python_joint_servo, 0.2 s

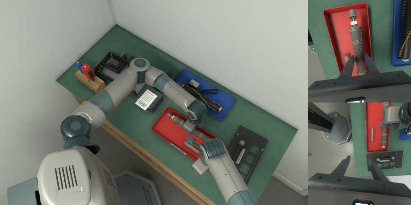R joints 114 21 -105 114 -72 76 -22, 504 -38 266, 0 0 -100, 94 33 0, 72. L joints 71 39 -80 108 75 -93 9, 569 187 77, 0 1 -100, 85 53 0, 41. Torso joints 746. Base. Camera 303 -175 1297, 10 43 -89, 93 -36 -7
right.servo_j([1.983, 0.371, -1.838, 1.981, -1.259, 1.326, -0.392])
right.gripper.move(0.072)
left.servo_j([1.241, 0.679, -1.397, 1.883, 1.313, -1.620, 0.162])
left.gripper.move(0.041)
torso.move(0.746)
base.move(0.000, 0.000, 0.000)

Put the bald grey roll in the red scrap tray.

left.servo_j([1.208, 0.677, -1.410, 1.865, 1.279, -1.589, 0.142])
left.gripper.move(0.031)
